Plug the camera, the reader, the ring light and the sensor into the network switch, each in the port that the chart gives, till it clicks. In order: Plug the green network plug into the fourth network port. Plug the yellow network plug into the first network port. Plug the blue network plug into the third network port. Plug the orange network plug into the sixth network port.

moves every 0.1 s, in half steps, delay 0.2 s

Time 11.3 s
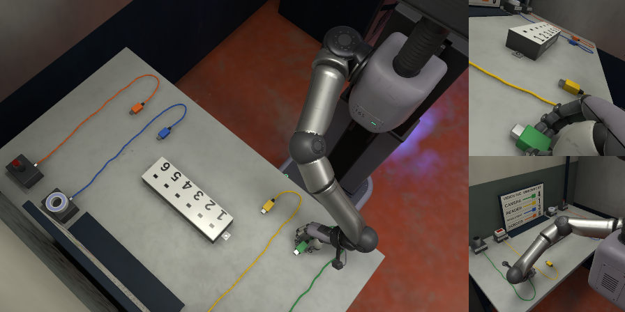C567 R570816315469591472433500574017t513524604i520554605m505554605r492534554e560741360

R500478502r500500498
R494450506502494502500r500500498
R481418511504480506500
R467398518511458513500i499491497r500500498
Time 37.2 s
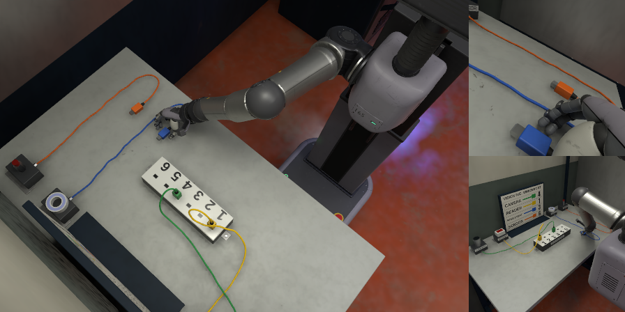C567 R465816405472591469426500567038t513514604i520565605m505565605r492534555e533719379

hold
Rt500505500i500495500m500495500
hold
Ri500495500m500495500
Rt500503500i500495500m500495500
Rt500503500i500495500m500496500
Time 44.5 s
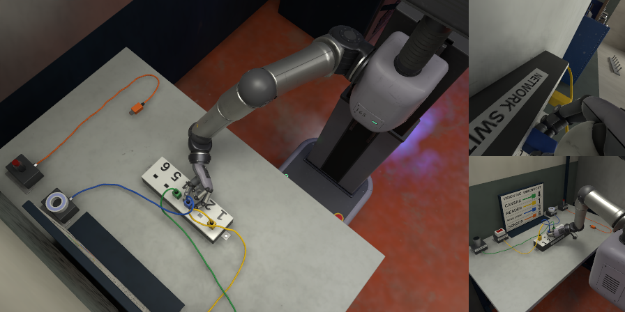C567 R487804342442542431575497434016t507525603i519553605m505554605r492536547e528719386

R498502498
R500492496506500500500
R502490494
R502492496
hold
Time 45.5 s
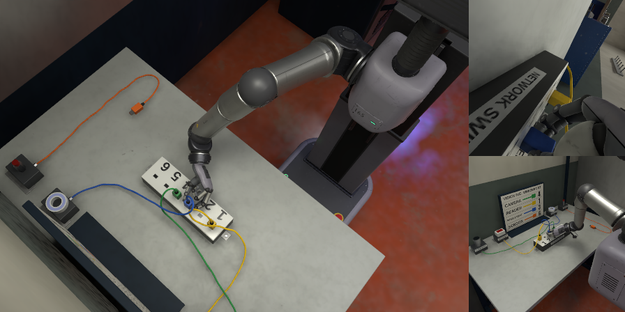C567 R488803342441544432575499434018t509523604i520554606m506554606r492536547e529716385

R509494509t500498500i499503500m500503500
R519488519t500497500i500504500m500504500
R537474544t502495500i500505500m500505500r500499504
R554460570500506494500t503497501r500498505
R556448592502528476500r500498506
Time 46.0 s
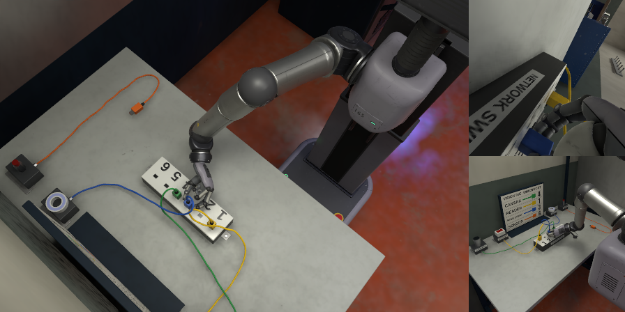C567 R489802344442544432575498434025t509520604i520558606m506558606r492536547e529714386

R544442601501552454500r500499504
R512444601496574438500t501501500r500500503
R478452597490586429500
R450466591483592427500e497442586
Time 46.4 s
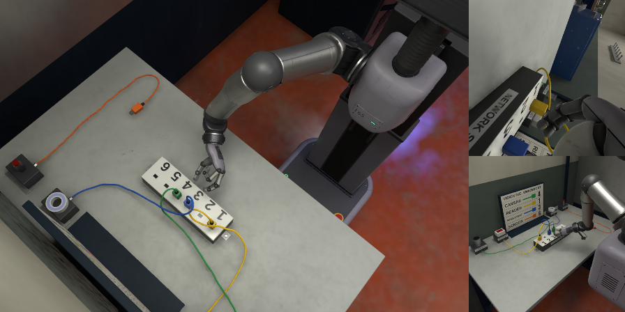C567 R497794360438555444560488421031t512518605i520560606m506561606r492534554e531699393

R432474586478596428500e495456586
R423482583472598430500
R419488581468600432500
R417492581464600436500
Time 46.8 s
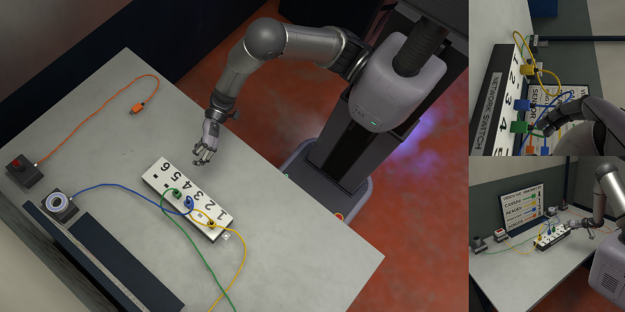C567 R488789376443577471501465406030t512518605i520560606m506561606r492534555e530691407

R417496583462602439500
R418500585460604443500
R420506587459606447500
R424510587457606453500
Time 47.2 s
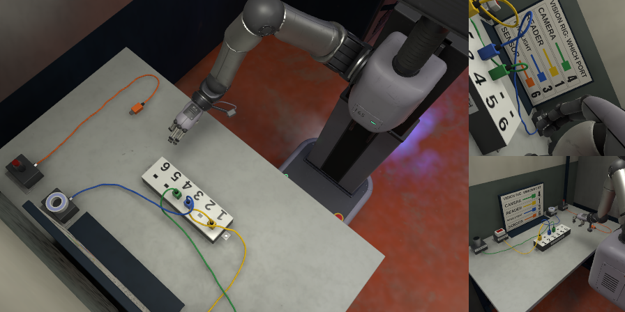C567 R473789393465592482429461442030t512518605i520560606m506561606r492534555e529689419

R426514590459608457500
R428518590458610463500
R430522592460610469500
R432530590461610478500
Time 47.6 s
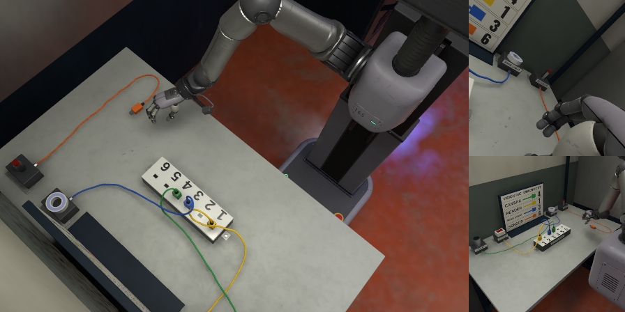C567 R460791409477594476403478506030t512518605i520560606m506561606r492534555e528691424

R434540588465604484500
R443552577475580490500
R456560561484552497500
R474550538494526500500
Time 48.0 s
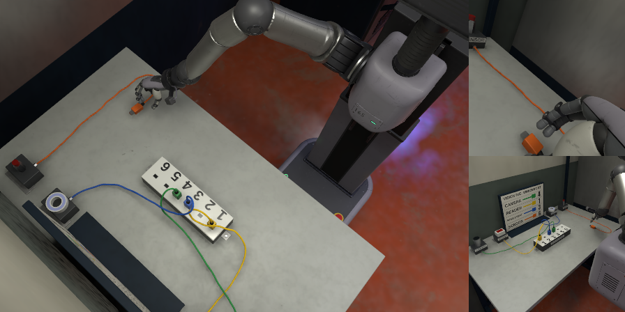C567 R450797422473592470420496560030t512518605i520560606m506561606r492534555e523699417

R489532519
R498514506
R502504500
hold
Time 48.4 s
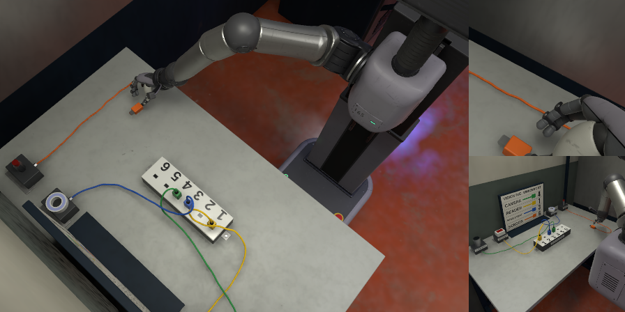C567 R445805429470591471431500572030t512518605i520560606m506561606r492534555e519707416

hold
R498506498t501496500i500504500m499503500
R494516498
R490534495500498500500
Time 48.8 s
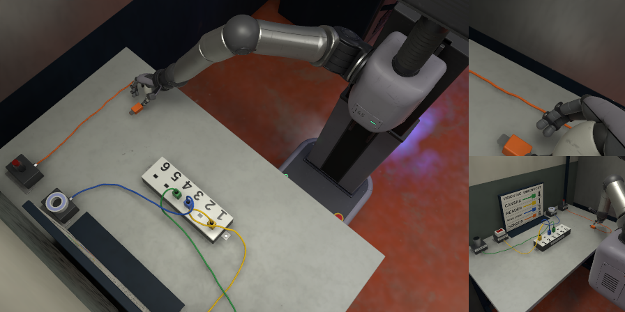C567 R444806429469591471431500572032t512518605i520561606m506562606r492534555e519708415

R486548493500496500500t500499500
R486546493
R490536493
R496522496
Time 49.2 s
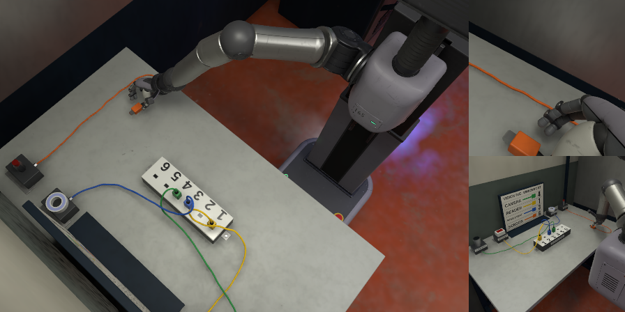C567 R442813428470591471430500571037t513515605i520564606m505564606r492534555e517715416

R500512496
hold
hold
hold
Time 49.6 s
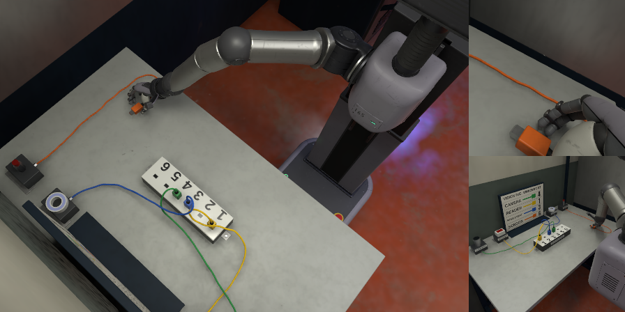C567 R441816427470591471430500571037t513515605i520564606m505564606r492534555e516718415

hold
hold
R502496498
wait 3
Rt500505500i500495500m500495500
Ri500494500m500494500
Rt500505500i500494500m500494500
Rt500505500i500494500m500494500
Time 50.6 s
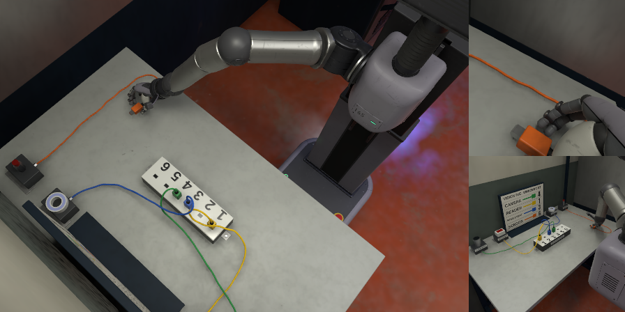C567 R441816427470591470430500571028t513519605i520560606m505559606r492534555e516718415

Rt500504500i500494500m500494500
Rt500504500i500494500m500494500
Rt499500500i500494500m500499500
Rt500504499i500497499m500497499
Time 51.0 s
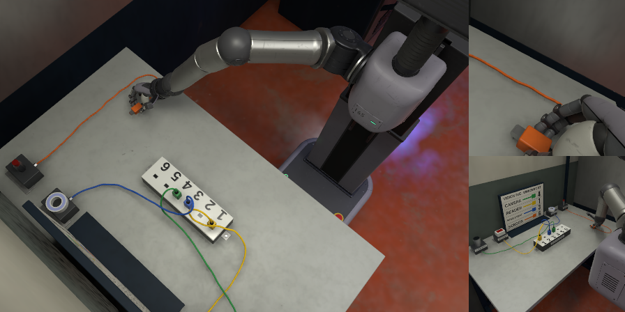C567 R441816427470591470430500571020t513521605i520553606m505553606r492534555e516718415

Rt501512497i499495498m500494497r500500499
Rt502519494i499493497m500491496r500500497
R502496498t502520494i499492497
R502484498t502520494i499491497m500491496r500500498
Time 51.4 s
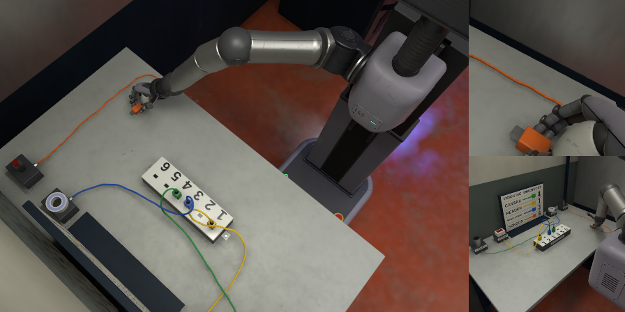C567 R441816427470591470430500571018t513522604i520552605m505552605r492534554e516718415

R504464496502496502500r500500498
R507434488505480510500m499490496r500500498
R511410479509458521500r500500498
R518406463518432537500
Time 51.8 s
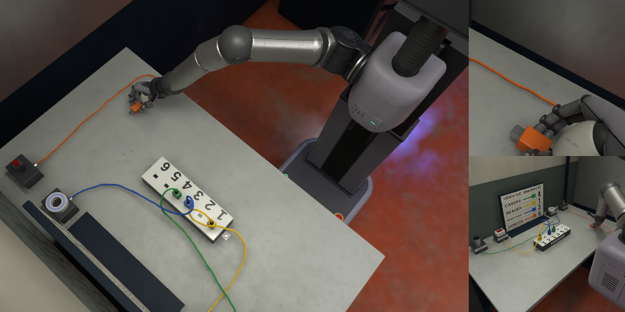C567 R441811426469591471427498569017t513523604i520552605m506552605r492534551e517713416

R523416449529414552500r500500498e518454591
R526432436540408565500
R529444424548406571500
R533456416557410576500m500491496r500501499
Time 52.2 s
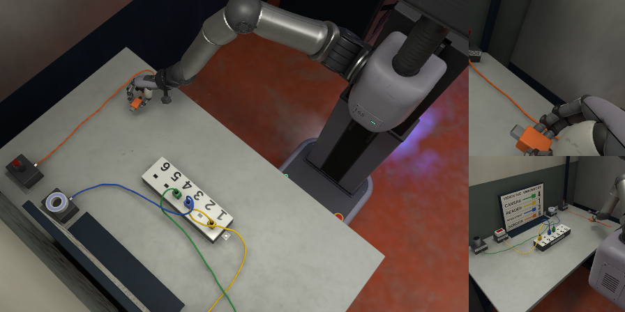C567 R444796419459586469410468529017t513523604i520552605m505552605r492534549e521703430

R536466414565412576500
R536474414571416577500
R536482412575418577500r500501499
R536488412577418575500
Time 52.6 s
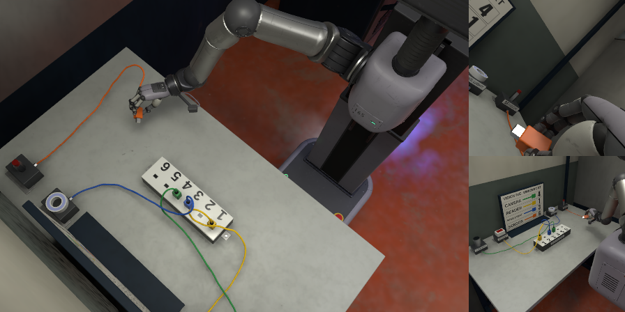C567 R449789405439574472434433466017t513523604i520552605m505552605r492535548e520705423

R536494412578416571500
R534496414576414567500
R532500414572410565500
R531502416562406562500
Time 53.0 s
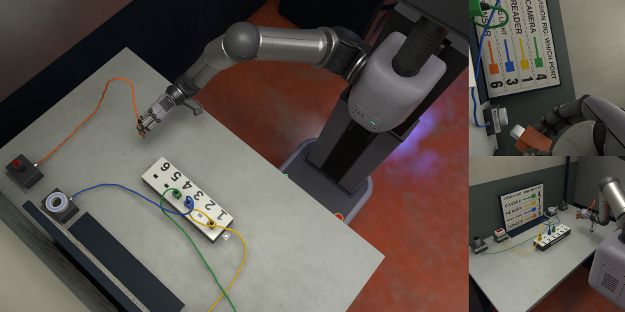C567 R454787388424556467501450414017t513523604i520552605m505552605r492536547e520710408

R529506416554402558500
R530514414541404553500
R530522414529412546500
R525536429516438529500
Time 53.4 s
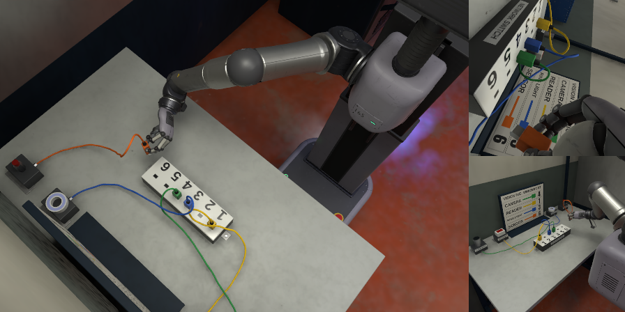C567 R459788375431546444556484419017t513523604i520552605m505552605r492536547e522718396

R519544451507466514500
R512538475
R507524490500498502500
hold
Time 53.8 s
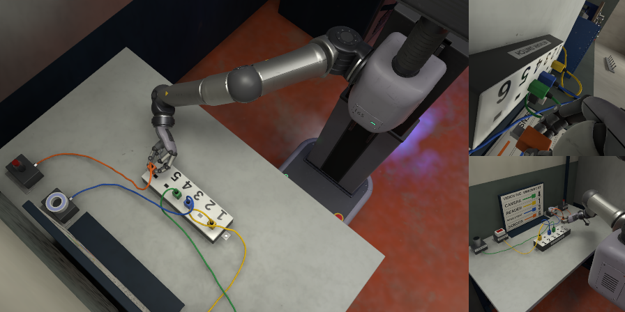C567 R462795364443542429578498437017t513523604i520552605m505552605r492536547e522727393

hold
hold
hold
hold
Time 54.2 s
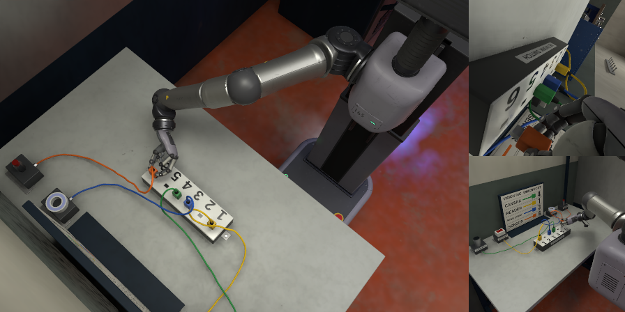C567 R462796364443542429577498437017t513523604i520552605m505552605r492536547e522728393

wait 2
R504500500502500502500
R504504500504502504500
R504508500506504504500
R504510500
R504510500
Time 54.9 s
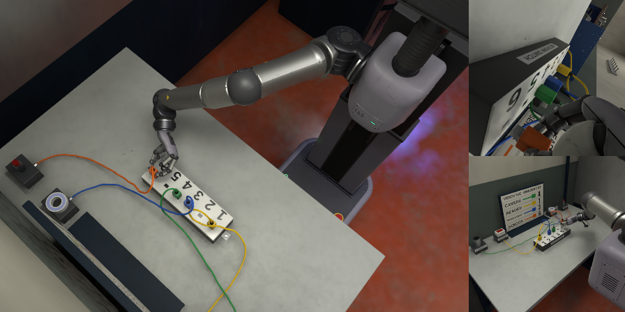C567 R462797364442542431577501436017t513523604i520552605m505552605r492536547e522728392

R504510500
R502510500
R502510500
R502508500
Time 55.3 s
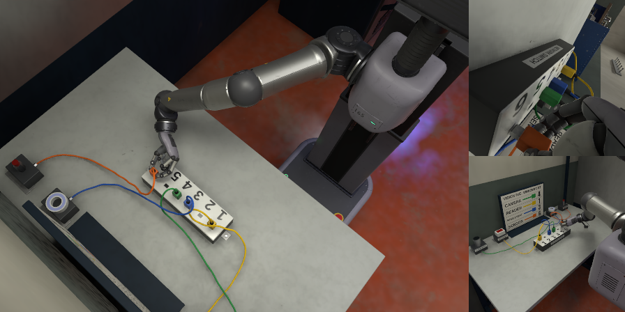C567 R462799364441542431576501435017t513523604i520552605m505552605r492536547e523729392

R502506500
hold
hold
hold
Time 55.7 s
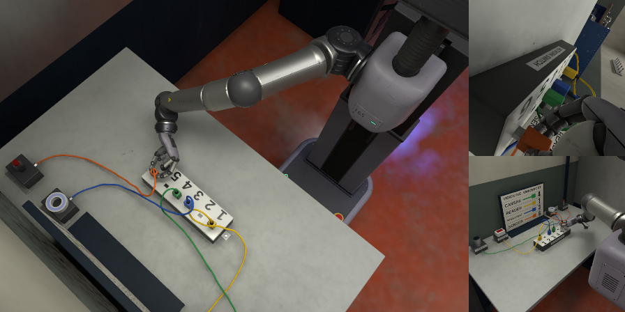C567 R463800364441542431576501435017t513523604i520552605m505552605r492536547e522730393

R500508500500502498500t503522492i498489496m499489495
R500516502498502496500t504525491i498488496m499488495
R498522502496502496500t504526490i498487496
R498522504496502496500
R496524504498502496500m500487494
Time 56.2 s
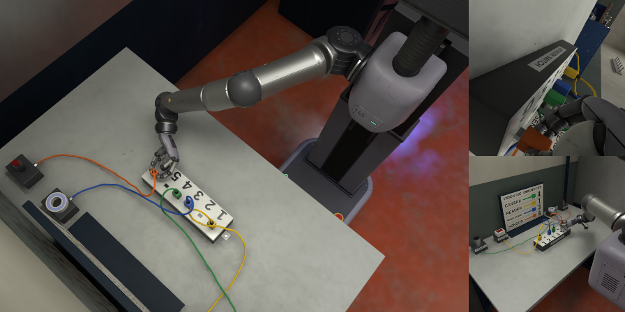C567 R462801364441542431576500435016t512523604i520552605m504553606r492536547e522732393

R494526504500502496500
R494524504
R494526504502502498500
Rt508525491i498486495
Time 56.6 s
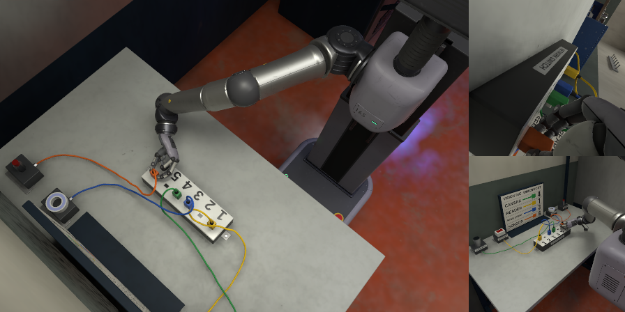C567 R462803365441541431575497434016t510524604i520553606m505553606r492536547e521734395

R492524503t506524491
hold
hold
hold
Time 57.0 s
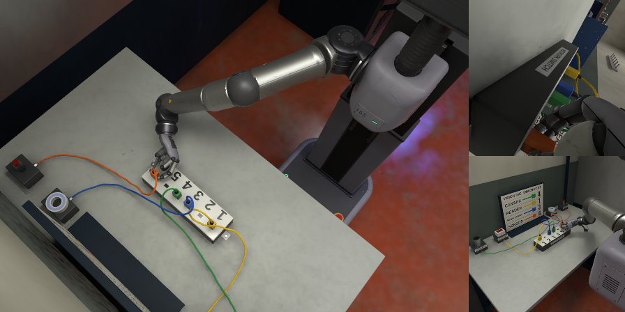C567 R462804365441541430575497434016t508525604i520553606m505553606r492536547e521735396

R498504498
R500490496506500500500
R500488494
hold
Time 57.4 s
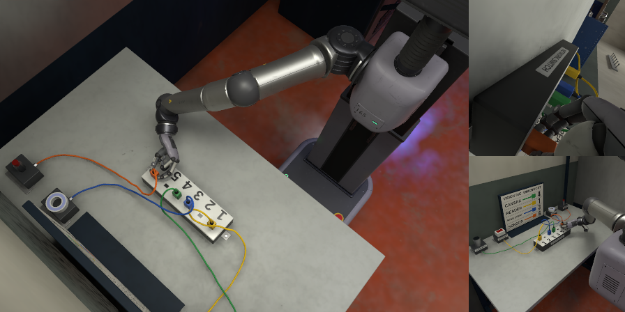C567 R462804365441542431575497434016t509524604i520553606m505553606r492536547e521734395

hold
hold
R502498496t503519494i498490497m499490496
R502500498t501507499i499496499m500496499
Rt500499500i500501500m500501500
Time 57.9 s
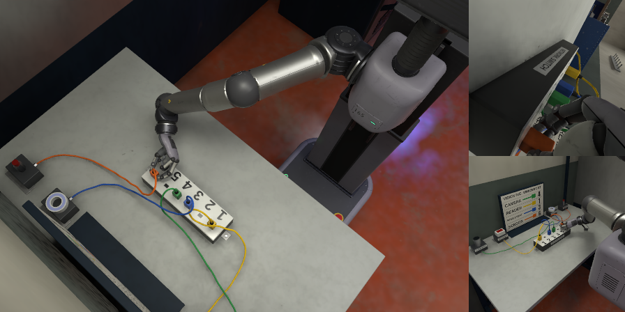C567 R462803365441543432575498434017t510524604i520553606m505553606r492536547e522732394

R504496500t500498500i500502500m500502500
R508494506t501498500i500503500m500503500
R517488517t501497500i500504500m500504500
R537478542t502491500i500510500m500509500r500499504
R560464566t502493500i500508499m500508499
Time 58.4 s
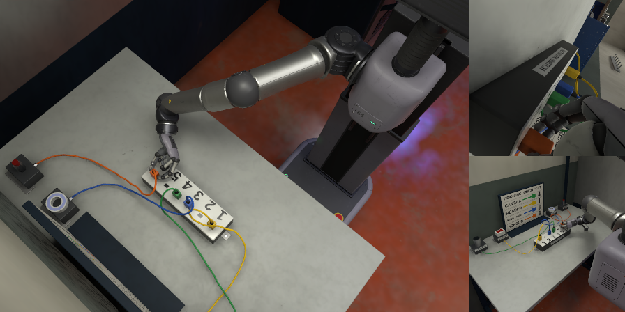C567 R464802366441543432575498434026t510520604i520558606m505558606r492536547e522731394

R579454587t502496500m500505499r500499505e504432506
R586446598r500499504e498414532
R581450589r500499504e493414554
R568460572e492426562
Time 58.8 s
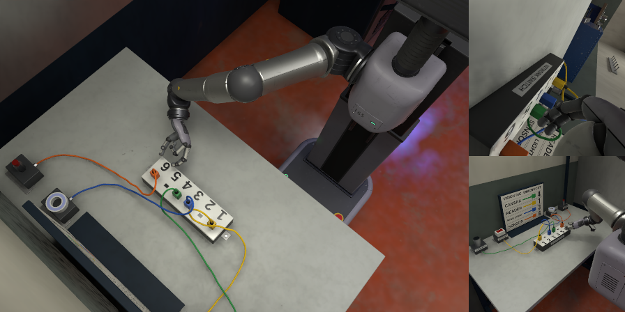C567 R474796379440543432575499434038t512514604i520564605m505564605r492534553e522721394

R545474547e495452546
R526486526
hold
R506496502
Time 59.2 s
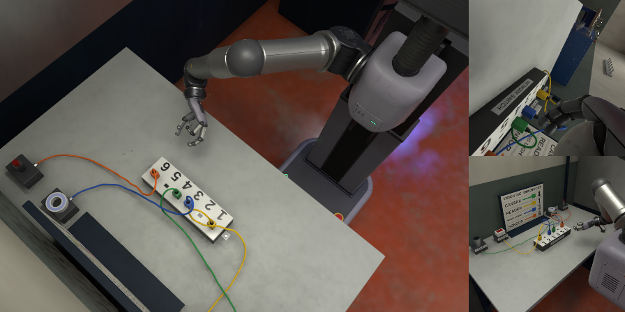C567 R483791389440542432575499434038t512514604i520564605m505564605r492534555e522711402

hold
hold
hold
hold
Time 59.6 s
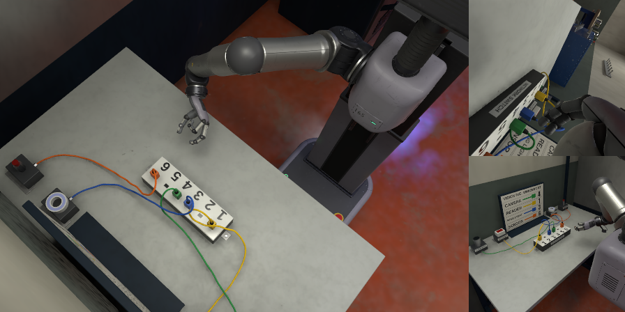C567 R484791389441543432575498434038t512514604i520564605m505564605r492534555e522710403

hold
hold
hold
hold
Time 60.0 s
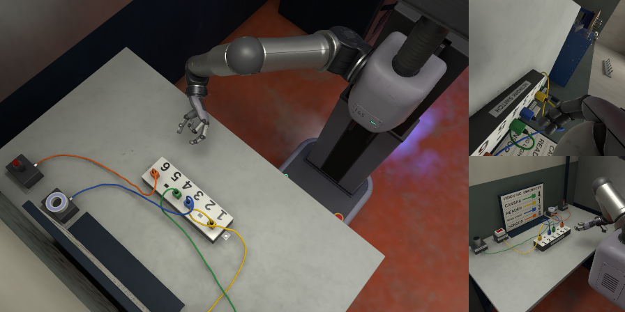C567 R484790389441543432575498434038t512514604i520564605m505564605r492534555e522710403

hold
